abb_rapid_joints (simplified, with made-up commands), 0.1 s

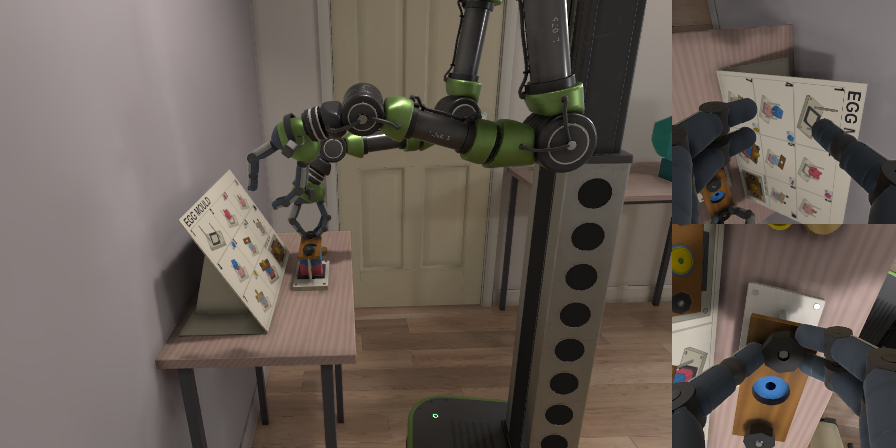R joints -17 1 85 8 -47 167, 510 -74 914, -1 0 -100, -89 -45 1, 21, tips 0 -21 145, 12 16 145, -12 17 146. L joints 9 -20 127 15 -35 163, 508 269 1128, 55 4 -83, 83 -3 55, 39, tips 0 29 146, 12 -27 147, -12 -27 147. Torso joints 833. Camera 242 1058 1362, 16 -92 -35, -99 -16 -4
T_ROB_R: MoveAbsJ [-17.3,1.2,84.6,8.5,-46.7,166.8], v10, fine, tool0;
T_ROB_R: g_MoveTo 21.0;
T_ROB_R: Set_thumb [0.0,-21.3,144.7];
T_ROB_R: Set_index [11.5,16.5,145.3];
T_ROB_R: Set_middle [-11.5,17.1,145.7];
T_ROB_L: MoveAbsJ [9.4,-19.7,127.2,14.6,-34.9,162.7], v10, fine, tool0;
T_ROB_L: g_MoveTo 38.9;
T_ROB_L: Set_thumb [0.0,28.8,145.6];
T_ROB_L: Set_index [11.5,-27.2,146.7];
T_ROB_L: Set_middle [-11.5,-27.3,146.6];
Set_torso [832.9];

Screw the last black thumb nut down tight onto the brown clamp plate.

T_ROB_R: MoveAbsJ [-14.8,2.0,83.8,21.8,-51.0,144.8], v600, fine, tool0;
T_ROB_R: g_MoveTo 24.8;
T_ROB_R: Set_thumb [0.0,-23.7,144.6];
T_ROB_R: Set_index [11.5,19.4,145.2];
T_ROB_R: Set_middle [-11.5,19.6,145.6];
T_ROB_L: MoveAbsJ [9.4,-19.7,127.1,14.7,-34.9,162.7], v10, fine, tool0;
T_ROB_L: g_MoveTo 39.1;
T_ROB_L: Set_thumb [0.0,29.1,145.7];
T_ROB_L: Set_index [11.5,-27.5,146.7];
T_ROB_L: Set_middle [-11.5,-27.7,146.7];
